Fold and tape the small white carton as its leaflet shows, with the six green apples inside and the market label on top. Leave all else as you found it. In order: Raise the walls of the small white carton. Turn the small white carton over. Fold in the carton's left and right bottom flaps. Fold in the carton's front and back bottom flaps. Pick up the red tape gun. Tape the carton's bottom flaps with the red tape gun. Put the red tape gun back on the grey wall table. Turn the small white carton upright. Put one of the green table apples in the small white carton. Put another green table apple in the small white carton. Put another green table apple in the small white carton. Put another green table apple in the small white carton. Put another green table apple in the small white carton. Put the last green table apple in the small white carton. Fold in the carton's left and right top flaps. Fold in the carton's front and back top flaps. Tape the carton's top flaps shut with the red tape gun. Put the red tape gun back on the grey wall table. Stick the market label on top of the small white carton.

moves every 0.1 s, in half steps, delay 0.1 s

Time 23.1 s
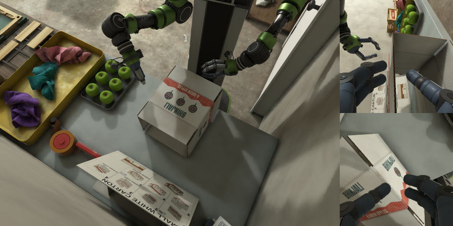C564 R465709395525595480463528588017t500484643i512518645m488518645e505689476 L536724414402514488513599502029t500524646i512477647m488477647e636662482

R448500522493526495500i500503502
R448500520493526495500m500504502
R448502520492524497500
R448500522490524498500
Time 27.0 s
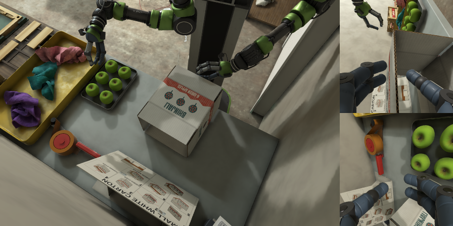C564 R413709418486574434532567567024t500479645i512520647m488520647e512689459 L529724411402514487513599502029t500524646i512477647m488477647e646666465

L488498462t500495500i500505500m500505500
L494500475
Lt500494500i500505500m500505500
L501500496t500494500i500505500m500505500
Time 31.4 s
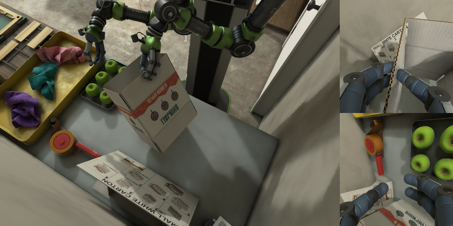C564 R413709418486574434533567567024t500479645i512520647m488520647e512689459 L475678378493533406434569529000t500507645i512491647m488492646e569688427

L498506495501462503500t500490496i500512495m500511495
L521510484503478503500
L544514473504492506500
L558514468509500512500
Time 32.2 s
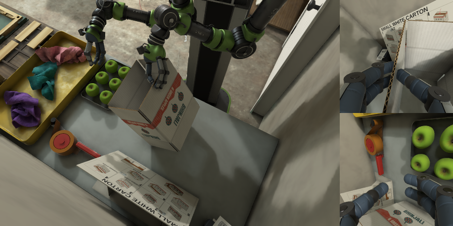C564 R413709418486574434533567567024t500479645i512520647m488520647e512689459 L486682370508542410422559521000t500507645i512491647m488492646e569688425

L561506467515506522500
L561510467515506522500
L561512467515506522500
L561514467515506522500
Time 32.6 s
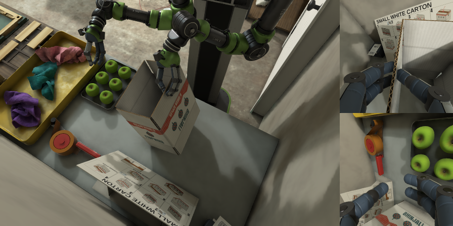C564 R413709418486574434533567567024t500479645i512520647m488520647e512689459 L496684363498551414416545530000t500507645i512491647m488492646e582691425

L559516466515506522500
L558520468515506522500
L556524467515506522500
L556526469515506524500
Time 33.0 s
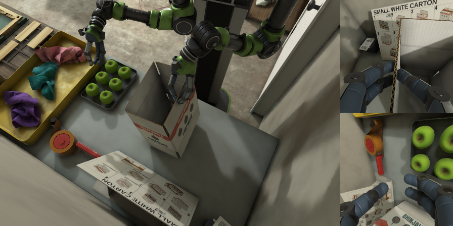C564 R413709418486574434533567567024t500479645i512520647m488520647e512689459 L506687357487559420412530537000t500507645i512491647m488492646e594692428

L556528469515506524500t500490496i500513494
L553528470515506522500
L546526474512506519500
L527518484
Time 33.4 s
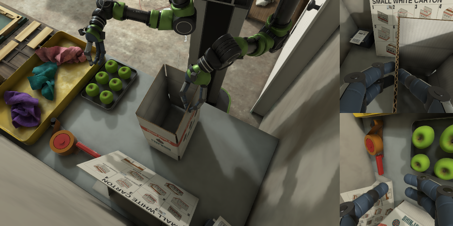C564 R413709418486574434533567567024t500479645i512520647m488520647e512689459 L515692352475563427410513542000t500507645i512492647m488492646e603691435

L511508493502502505500
hold
hold
hold
R518484485500488500500 Lt500493497i500508496m500507497
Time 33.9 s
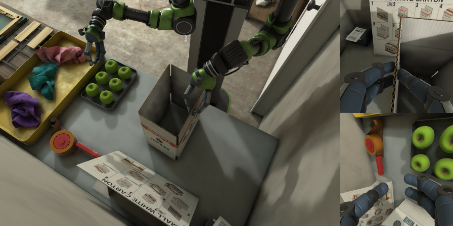C564 R413709418486574434533567567024t500479645i512520647m488520647e512689459 L517693350471564428411509544000t500508645i512492647m488492646e605691438

R537466467500476500500 Lt500498499i500502499m500502499
R566444447500460500500 Lt500501500i500499500m500499500
R589432436501448498500 L501498498t500502500i500498500m500498500
R608428435501440498500 L496478488t500504500i500497500m500497500
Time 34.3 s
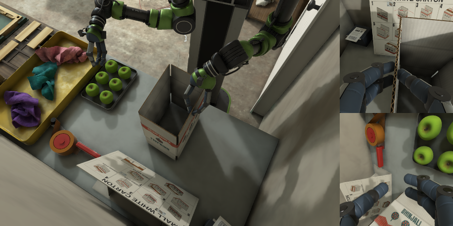C564 R419704413494574433524567571024t500479645i512520647m488520647e511689460 L517693350471564428411509544001t500509645i512491647m488491647e605691438

R620428439501436496500 L489456477t500506500i500495500m500495500
R630434447501434496500 L479432465502500501500t500511500i500490500m500490500
R635438455499432496500 L468424454506500500500i500492500
R641444468497430497500 L444432442515500499500
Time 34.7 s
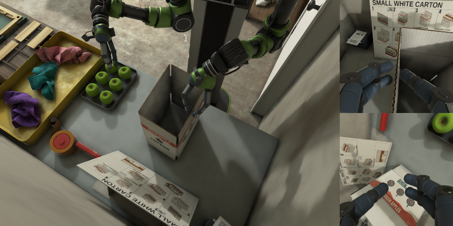C564 R440692401520575436497565576024t500479645i512520647m488520647e508690464 L515687347471564429411509544013t500515646i512485647m488486647e599691433

R644446477495428496500 L419450429527502497500
R646452489494428494500 L398468419540502495500
R649456500492426493500 L386482414551502495500
R651460512490426492500 L386500421558502491500
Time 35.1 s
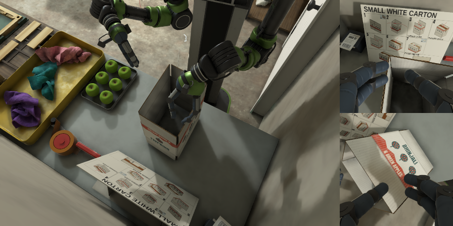C564 R466682396546573450467567567024t500479645i512520647m488520647e505690468 L502678335472574439411504545024t500521646i512480647m488480647e579689411

R652464521490426492500 L395520437564502487500
R653470530489430490500 L414546467569504480500
R652478531488436487500 L432566495568504476500
R644494524488450487500 L453572517559506477500
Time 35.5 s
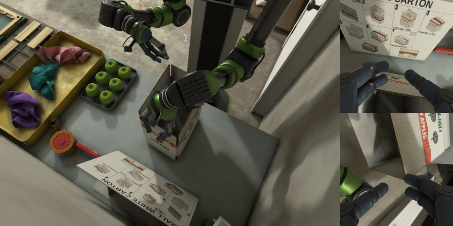C564 R492676399567569471445571543024t500479645i512520647m488520647e503690474 L483681324479594472411494546024t500521646i512480647m488480647e559675387

R630512511489468490500 L472562526547506481500
R601538490490494498500 L487540523528504487500
R573562475493516508500
R537576467493530519500
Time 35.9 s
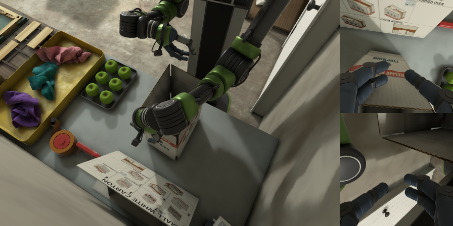C564 R516677401575564483441576526024t500479645i512520647m488520647e502688485 L476693327492600503412492546024t500521646i512480647m488480647e551666379

R513574469493532525500
R501552479493522519500
R499526491496512511500
R499508497
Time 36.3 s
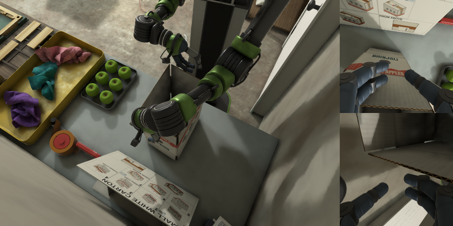C564 R520690395563571469437570533024t500479645i512520647m488520647e501684497 L476693328493600504412492547024t500521646i512480647m488480647e551665379

hold
hold
hold
hold
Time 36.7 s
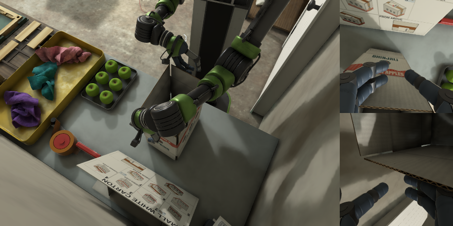C564 R519691394561572468436569534024t500479645i512520647m488520647e501683498 L476693328493600504412492546024t500521646i512480647m488480647e551665379

R503498503 L503498503
R504498506 L505498504
hold
hold
hold
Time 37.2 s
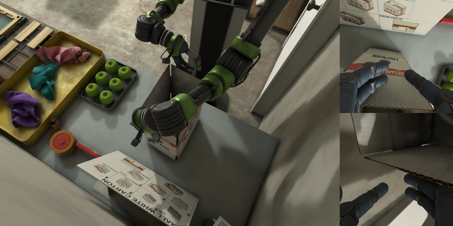C564 R520691395561572468436569534024t500479645i512520647m488520647e502683498 L476693328493600504412492546024t500521646i512480647m488480647e551666379

hold
R503500499 L500498500
R504500495 L499498497 B498498502
R503500491500502500500 L498498493500502500500 B495495505
R502498488500504500500 L496498492500504500500 B493493507
R501498485 L495496492 B491492508
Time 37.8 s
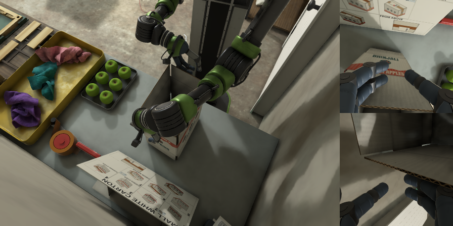C564 R520691395561572468436569533024t500479645i512520647m488520647e500683499 L476693328493600504412492546024t500521646i512480647m488480647e550665380

R502498482500504500500 L494498487499504502500 B490491509
R504500476500504500500 L493498483499504502500 B490491509
R506500477500506500500 L495500483500504500500 B491491508
R506500479 L495498483500504500500 B492493507
